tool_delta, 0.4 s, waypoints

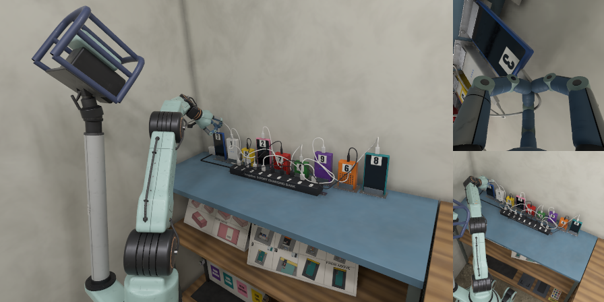R -83 352 1311, 54 64 55, 39 -77 51, 1, tips 0 -3 129, 7 8 131, -10 5 133. Base. Camera 527, -4 34 94, 99 11 0

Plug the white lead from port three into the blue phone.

R501503500501500500499t500503497i489489491m513492489 B500500500
